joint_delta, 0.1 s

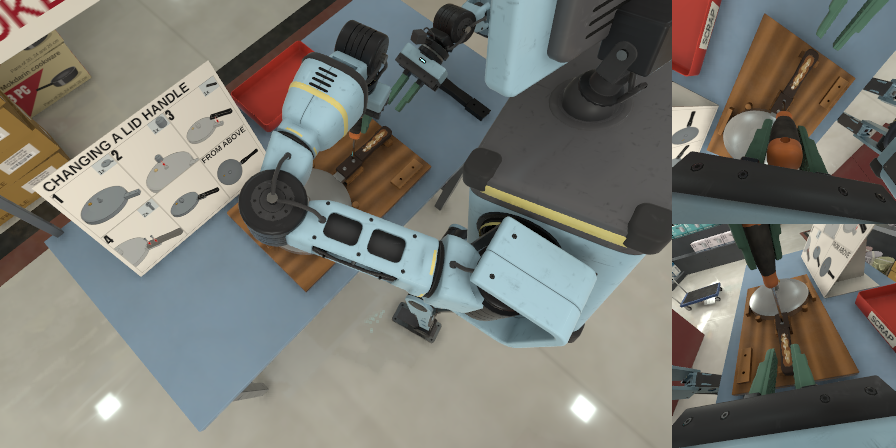R joints 67 62 -67 129 -88 37 -29, 378 -98 127, 15 83 -53, 98 -18 1, 20. L joints 112 21 -87 107 -84 94 4, 401 41 197, 0 1 -100, -99 -13 0, 33. Torso joints 479. Base. Camera 147 487 952, 20 -29 -94, -83 -56 0

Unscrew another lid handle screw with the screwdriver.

L487500514501493510217468 B500500500
